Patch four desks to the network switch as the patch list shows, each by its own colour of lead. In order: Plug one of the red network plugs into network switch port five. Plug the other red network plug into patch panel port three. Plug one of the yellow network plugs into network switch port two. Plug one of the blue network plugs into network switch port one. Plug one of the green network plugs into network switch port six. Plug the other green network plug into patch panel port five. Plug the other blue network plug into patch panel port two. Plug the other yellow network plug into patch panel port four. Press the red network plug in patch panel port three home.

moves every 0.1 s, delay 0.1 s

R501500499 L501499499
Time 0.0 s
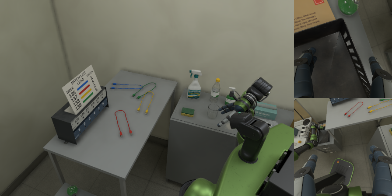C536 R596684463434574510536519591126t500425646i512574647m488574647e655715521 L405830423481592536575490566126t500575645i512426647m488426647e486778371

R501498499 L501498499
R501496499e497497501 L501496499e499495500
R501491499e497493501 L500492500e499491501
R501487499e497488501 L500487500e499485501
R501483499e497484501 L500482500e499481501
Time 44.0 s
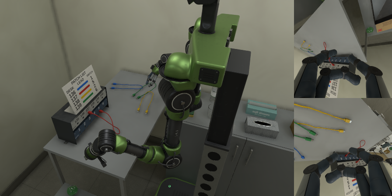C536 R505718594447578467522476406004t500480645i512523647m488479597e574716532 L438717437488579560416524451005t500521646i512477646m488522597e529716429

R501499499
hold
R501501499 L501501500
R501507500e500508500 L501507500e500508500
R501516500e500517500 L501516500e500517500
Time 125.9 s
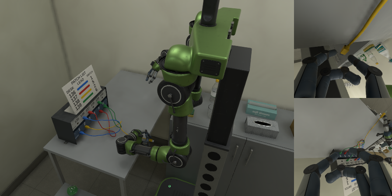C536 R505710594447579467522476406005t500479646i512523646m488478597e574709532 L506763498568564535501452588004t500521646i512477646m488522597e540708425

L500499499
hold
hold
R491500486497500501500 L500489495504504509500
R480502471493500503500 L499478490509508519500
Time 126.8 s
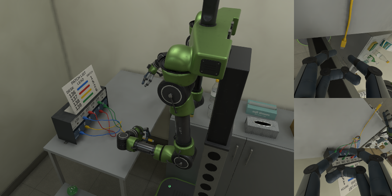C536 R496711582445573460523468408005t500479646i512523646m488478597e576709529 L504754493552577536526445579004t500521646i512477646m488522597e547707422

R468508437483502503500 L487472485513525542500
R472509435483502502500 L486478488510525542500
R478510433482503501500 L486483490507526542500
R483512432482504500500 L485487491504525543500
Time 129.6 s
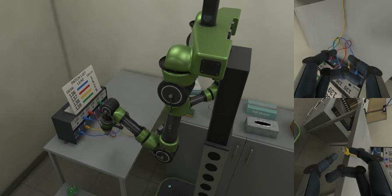C536 R518765505426557464443419488005t500479646i512523646m488478597e627691549 L450722488502578563461558429004t500521646i512477646m488522597e525709432

R493504496500500501500
R487509493500499501500
R484511492
R487510493500499501500
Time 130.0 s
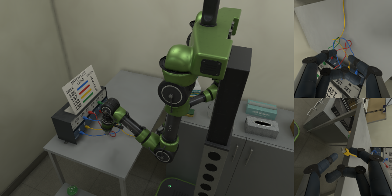C536 R516766504426557464444418488005t500479646i512523646m488478597e625692549 L450722488501578563461558429004t500521646i512477646m488522597e525709432

R492506495
hold
hold
hold
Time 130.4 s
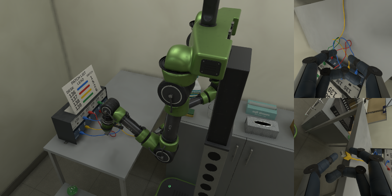C536 R513769502426556463444418487005t500479646i512523646m488478597e621695548 L450722488501578563461558429004t500521646i512477646m488522597e525709432

hold
hold
Rt500507500i500492500
hold
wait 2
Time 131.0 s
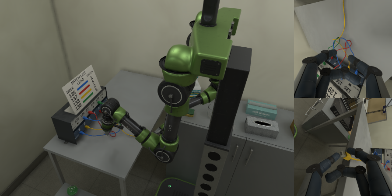C536 R513769502426556463444418487000t500485646i512517647m488478597e621695548 L450722488501578563461558429004t500521646i512477646m488522597e525709432

hold
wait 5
R501500500502497504500
R501500501503494508500
R501501501503494508500
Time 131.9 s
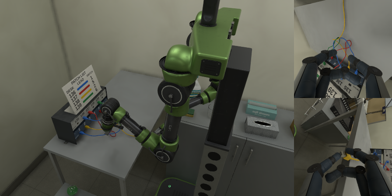C536 R513769502425555463446417486000t500486646i512515646m488478597e621695548 L450722488501578563461558429004t500521646i512477646m488522597e525709432

hold
hold
hold
hold
Rt500518493i500481491
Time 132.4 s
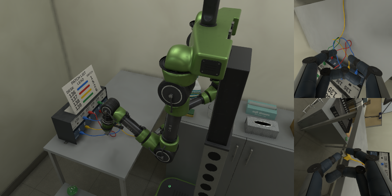C536 R513769502424551460452414482000t500486646i512515646m488478597e622694548 L450722488501578563461558429004t500521646i512477646m488522597e525709432

hold
Ri500482491
Rt500519490i500481490
Rt500523486
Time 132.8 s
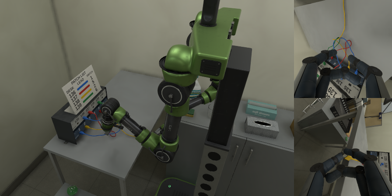C536 R513769502424551460452414482000t500494643i512510644m488478597e622694548 L450722488501578563461558429004t500521646i512477646m488522597e525709432

Ri500481490
Rt500520488i500479489
Rt500517490
Rt500513493i500474486
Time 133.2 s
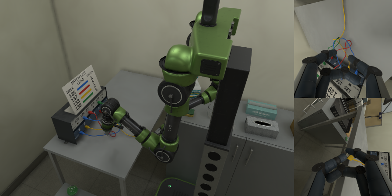C536 R513769502424551460452414482000t500501640i512514646m488479598e622694548 L450722488501578563461558429004t500521646i512477646m488522597e525709432

hold
hold
R495486500494505494500
R488472500488510487500
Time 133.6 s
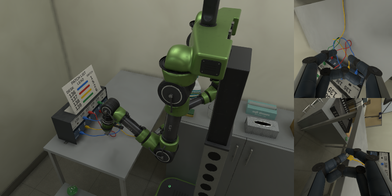C536 R513769502424551460451414482000t500501640i512514646m488479598e622694548 L450722488501578563461558429004t500521646i512477646m488522597e525709432

R479460501480516480500
R473455502475520475500
R468455504472522473500
R466456507470524471500
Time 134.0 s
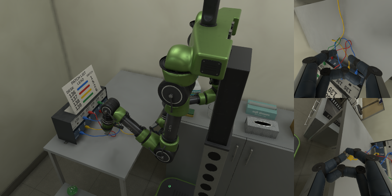C536 R506757503429559462433427512000t500501640i512514646m488479598e620697538 L451722488501578563461558429004t500521646i512477646m488522597e525709432

R466459511469524470500
R466461515469525470500
R466462519470526471500 L501500500
R465463522471527473500
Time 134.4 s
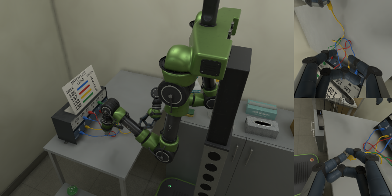C536 R494743507439568459424464554000t500501640i512514646m488479598e603705528 L450722488501578563461558429004t500521646i512477646m488522597e525709432

R467466526471528474500
R469470529471528474500
R473475530470526473500
R475479530468524472500
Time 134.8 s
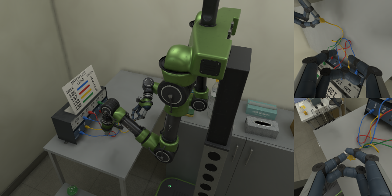C536 R483732516446570454442509581000t500501640i512514646m488479598e585708527 L450723488501578563461558429004t500521646i512477646m488522597e525709432

R479484529467523471500
R481487529467522470500
R483491530468522469500
R483493532468522470500 L502499502
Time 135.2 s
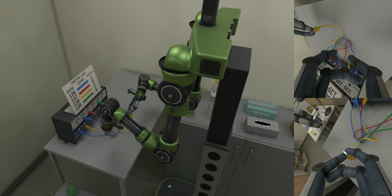C536 R476727526455567440475555580000t500501640i512514646m488479598e573709531 L450723488501578563461558429004t500521646i512477646m488522597e525709432

R484496535469524470500 L507498514500502504500
R484497536470525470500 L513496529499504507500
R486501537470525470500 L518494542498506511500
R487503536470526470500 L521493549497506513500
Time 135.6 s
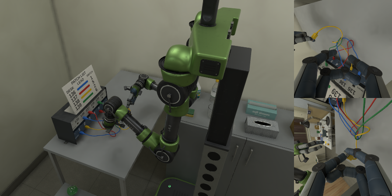C536 R470725537459557429519582554000t500501640i512514646m488479598e567709536 L453722494499578562456556429004t500521646i512477646m488522597e526709432

R489507536470526470500 L522493551497507513500
R490509535471526470500 L522493552497507514500
R491510533472524471500 L522493552497507513500
R492509530474521474500 L522494552496507513500
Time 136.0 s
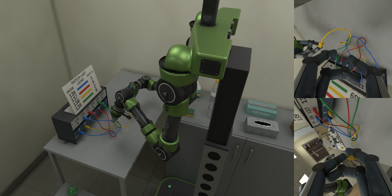C536 R466727549455545423558580513000t500501640i512514646m488479598e566708538 L460720511492580559443545431004t500521646i512477646m488522597e526709434

R494506520482514482500 L522494552496507513500
L521494552496507513500
R500500502497503497500 L517498553497506512500
L511502552498506510500
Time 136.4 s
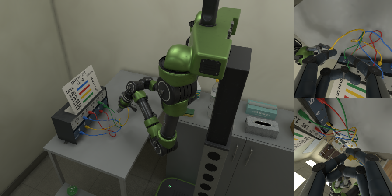C536 R464729556452538421573567488000t500501640i512514646m488479598e566708539 L467718529484581556432532434004t500521646i512477646m488522597e524708441

R501500499 L503508548498504506500
L497511541
L496509526500501501500
L497505513
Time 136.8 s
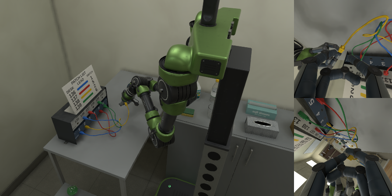C536 R464729556451538421573567487000t500501640i512514646m488479598e567708538 L468721545480581555427525436004t500521646i512477646m488522597e522706451

hold
hold
hold
hold
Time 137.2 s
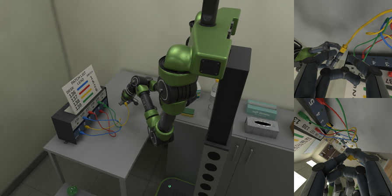C536 R464729556451538421573567487000t500501640i512514646m488479598e567708538 L467722547480581555427526437004t500521646i512477646m488522597e521706453

L500506501501496500500
L498512504502492501500
L498516506502491501500
L498515506502492500500
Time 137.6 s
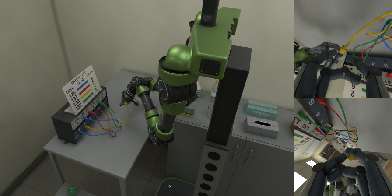C536 R464729556451538421573567487000t500501640i512514646m488479598e567708538 L467724548477580555430526433004t500521646i512477646m488522597e521706453

L499513505
L499511504
L500507502
L500504500
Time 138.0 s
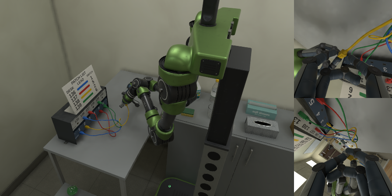C536 R464729556451538421573567487000t500501640i512514646m488479598e567708538 L466729550475580555434527430004t500521646i512477646m488522597e521705454

hold
hold
hold
Lt500491500i500508500
Lt500490500i500512500
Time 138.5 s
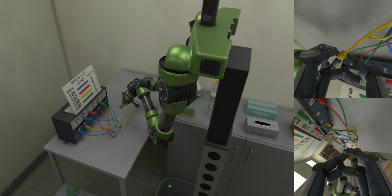C536 R464729556451538421573567487000t500501640i512514646m488479598e567708538 L466730550475580555434527430004t500520646i512477646m488522597e521705454

hold
hold
Lt500497499i500506499
Lt500496499i500509499
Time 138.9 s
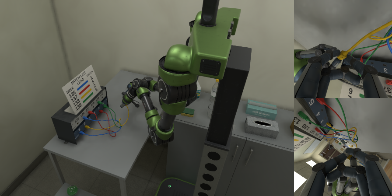C536 R464729556451538421573567487000t500501640i512514646m488479598e567708538 L466730550475580555434527430000t500512646i512485647m488522597e521705454

Lt500494498i500512498
Lt500493498i500514497
Lt500492497i500515494
Lt500490496i500515493
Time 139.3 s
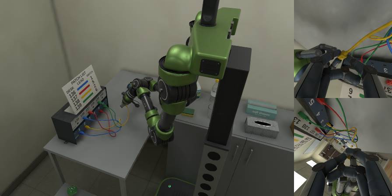C536 R464729556451538422573567487000t500501640i512514646m488479598e567708538 L466730550475580555434527430000t500512646i512487649m488522597e521705454

hold
hold
Lt500481491i500514493
Lt500480490i500516492
Li500517492
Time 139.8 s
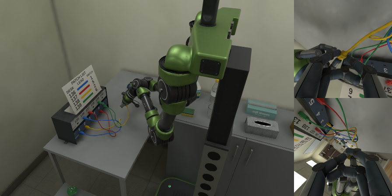C536 R464729556451538421573567487000t500501640i512514646m488479598e567708538 L466730550475580555434527430000t500510645i512486648m488522597e521705454

Lt500484492i500520491
Lt500486493i500521491
hold
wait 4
Rt500493504i500496498
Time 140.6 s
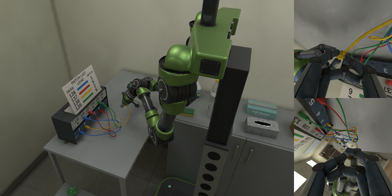C536 R464729556451538421573567487000t500501640i512514646m488479598e567708538 L466730550475580555434527430000t500508644i512484648m488522597e521705454

Rt500478507i500510500
Rt500476507i500511499
Rt500477505
Rt500487501i500504500
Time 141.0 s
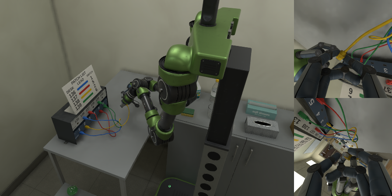C536 R464729556451538421573567487002t500482647i512522645m488479597e567708538 L466730550475579555434527430000t500507644i512484648m488522597e521705454

Rt500500499i500498501
Rt500506498i500495501
Rt500508498
Ri500497501
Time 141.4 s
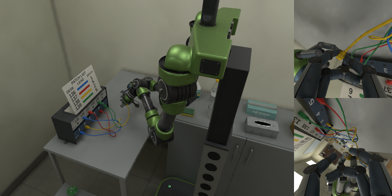C536 R464729556451538421573567487005t500478646i512522646m488479597e567708538 L466730550475580555434527430000t500507644i512484648m488522597e521705454

hold
hold
Rt500501500
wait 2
R503498510
R507496523
R515489537502500499500
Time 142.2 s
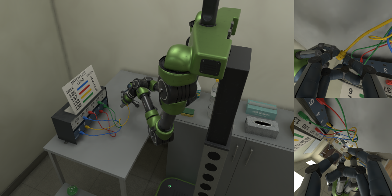C536 R465729557451538421573567487000t500482645i512520647m488479597e566708539 L466730550475580555434527430000t500507644i512484648m488522597e521705454

R523482545504500498500 L498499498500498500500
R528474549509500495500 L487500493500492499500
R530470550514500492500 L474501487499483498500
R530468550518500489500 L460503481499474496500
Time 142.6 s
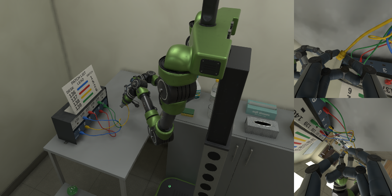C536 R471725571452542423574566489000t500482645i512520647m488479597e564708544 L465730550473580554436527428000t500507644i512484648m488522597e521705455

R529468549520500487500 L452504478499467495500
R526471544519500488500 L446504478500462494500
R522475536516500490500 L444504481500462495500
R515483523510500493500 L441503486501466496500
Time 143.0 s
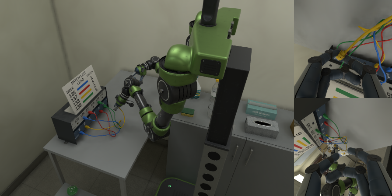C536 R481715588458563435583556502000t500482645i512520647m488479597e562706552 L449731544461582542465529411000t500507644i512484648m488522597e515702461

L441503492501473497500
L447503498501483498500
L457503503500491498500
L473502503
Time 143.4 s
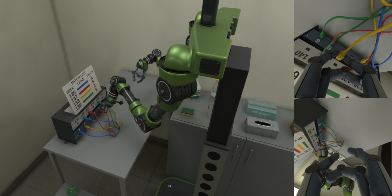C536 R485711594463571440586551506000t500482645i512520647m488479597e561705556 L429733541453583528498531405000t500507644i512484648m488522597e503695470

L487500502500499500500
hold
hold
hold
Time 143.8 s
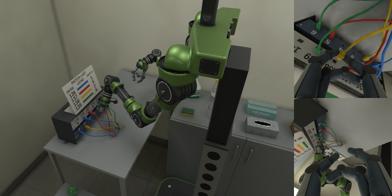C536 R485711594463571440586551506000t500482645i512520647m488479597e561705556 L422734542453584526501531405000t500507644i512484648m488522597e499692474

hold
hold
Lt500485493i500510498
Lt500480489i500517492
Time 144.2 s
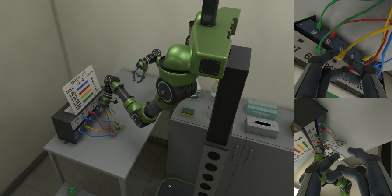C536 R485711594463571440586551506000t500482645i512520647m488479597e561705556 L422734542452584526501531405000t500507644i512484648m488522597e499692474

Lt500481490i500519492
Lt500486492i500523490
Lt500489494i500525490
Lt500490495
